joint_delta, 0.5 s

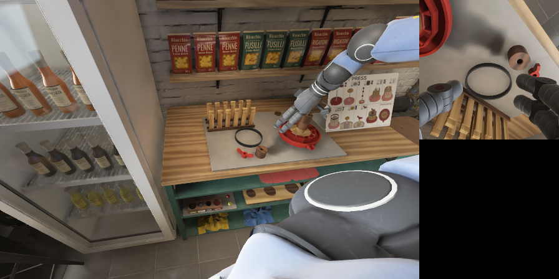R joints 45 125 -54 131 -49 13 7, 420 -660 192, 36 9 -93, -27 96 -1, 68, tips 0 -46 176, 15 44 178, -15 45 178. Torso joints 617. Base. Camera 119 -56 639, 60 -41 -68, -57 -82 0

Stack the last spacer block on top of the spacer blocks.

R460414462504538490277501t500500500i500500500m500500500 B500500500
